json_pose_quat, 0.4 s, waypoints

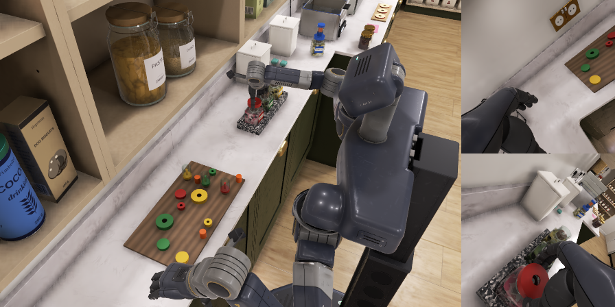R 523 -463 133, 0 0 -100, 23 -97 0, 53, tips 15 12 124, 24 80 125, 6 80 125, -10 42 56, -22 42 51. L 299 456 260, 0 0 -100, -100 0 0, 96, tips 15 12 123, 21 -106 124, 4 -106 125, -13 -107 122, -28 -104 102. Base. Camera 37 760 1047, 32 -66 -68, -90 -44 0
{"right": {"position": [0.523, -0.463, 0.133], "rotation": [0.001, -0.993, -0.115, 0.000], "gripper": 0.053, "thumb": [0.015, 0.012, 0.124], "index": [0.024, 0.080, 0.125], "middle": [0.006, 0.080, 0.125], "ring": [-0.010, 0.042, 0.056], "little": [-0.022, 0.042, 0.051]}, "left": {"position": [0.299, 0.456, 0.260], "rotation": [0.001, 0.707, -0.707, -0.001], "gripper": 0.096, "thumb": [0.015, 0.012, 0.123], "index": [0.021, -0.106, 0.124], "middle": [0.004, -0.106, 0.125], "ring": [-0.013, -0.107, 0.122], "little": [-0.028, -0.104, 0.102]}, "base": [0.000, 0.000, 0.000]}

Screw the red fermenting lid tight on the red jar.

{"right": {"position": [0.523, -0.462, 0.133], "rotation": [0.002, -0.986, -0.166, 0.001], "gripper": 0.060, "thumb": [0.015, 0.008, 0.124], "index": [0.024, 0.084, 0.125], "middle": [0.006, 0.084, 0.126], "ring": [-0.011, 0.043, 0.056], "little": [-0.022, 0.042, 0.050]}, "left": {"position": [0.299, 0.457, 0.259], "rotation": [0.002, 0.707, -0.707, -0.001]}}
